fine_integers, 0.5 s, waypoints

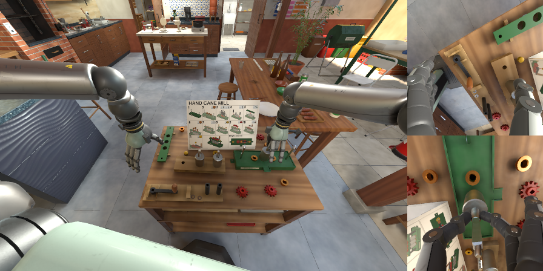R 637 -216 139, -2 0 -100, -98 -19 2, 12, tips 0 -15 144, 23 85 143, 0 15 147, -23 89 140. L 413 316 222, 1 -1 -100, 94 -35 1, 126, tips 0 76 145, 23 -74 147, 0 -74 147, -23 -74 147. Base. Camera 133 19 679, 68 15 -72, 22 -98 0
63730,-21615,13860,24172,-19886,-281,1213,0,-1501,14433,2303,8473,14256,0,1481,14682,-2303,8911,13996,41266,31589,22225,25709,17899,-2,12610,0,7573,14486,2303,-7404,14655,0,-7404,14655,-2303,-7404,14655,0,0,0

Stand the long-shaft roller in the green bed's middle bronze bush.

63772,-21665,13605,24161,-19868,-304,2383,0,-2170,14437,2303,9373,13656,0,2085,14622,-2303,9611,13496,41333,31564,22234,25707,17897,-19,12610,0,7574,14486,2303,-7404,14655,0,-7404,14655,-2303,-7404,14655,3,-8,-3
